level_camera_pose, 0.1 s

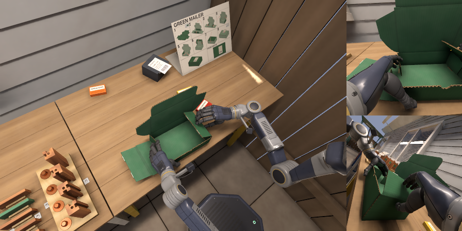R 195 800 431, -72 69 -12, -68 -73 -12, 58, tips 15 11 125, 20 85 126, 4 83 126, -13 83 122, -28 86 109. L 37 850 302, 25 78 58, 74 23 -63, 96, tips 15 20 118, 25 -118 117, 2 -118 119, -12 -110 120, -28 -108 100. Base. Camera 896, 6 86 51, 100 -7 0
R549700358428569488432427488058t500500500i500500500m500500500r500500500l500500500 L509712325525578558574523437096t500500500i500500500m500500500r500500500l500500500 B500500500

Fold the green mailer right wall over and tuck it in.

R547702357441579485423439480059i502501500 L509714326527578556574521436096i497504502m502502500r500499500
